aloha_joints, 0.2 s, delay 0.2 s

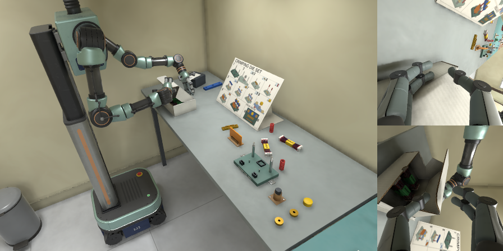R joints -16 8 111 79 -62 -77, 438 -69 196, 45 86 -24, 12 21 97, 43, tips 0 -29 146, 12 33 146, -12 30 146. L joints 35 -9 47 37 -77 87, 597 -9 84, 5 -69 -72, -3 -72 69, 28, tips 0 24 145, 12 -23 146, -12 -19 146. Torso joints 820. Base. Camera 18 -1342 815, 31 77 -56, 90 -42 -9
[0.612, -0.151, 0.813, 0.652, -1.347, 1.520, 0.22, 0.000, 0.024, 0.145, 0.012, -0.023, 0.146, -0.012, -0.019, 0.146, -0.275, 0.139, 1.933, 1.385, -1.079, -1.337, 0.34, 0.000, -0.029, 0.146, 0.012, 0.033, 0.146, -0.012, 0.030, 0.146, 0.820, 0.000, 0.000, 0.000]

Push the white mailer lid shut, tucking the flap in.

[0.614, -0.150, 0.808, 0.655, -1.345, 1.519, 0.24, 0.000, 0.025, 0.146, 0.012, -0.023, 0.146, -0.012, -0.023, 0.146, -0.278, 0.244, 2.068, 1.325, -1.158, -0.900, 0.33, 0.000, -0.029, 0.146, 0.012, 0.028, 0.146, -0.012, 0.029, 0.146, 0.820, 0.000, 0.000, 0.000]
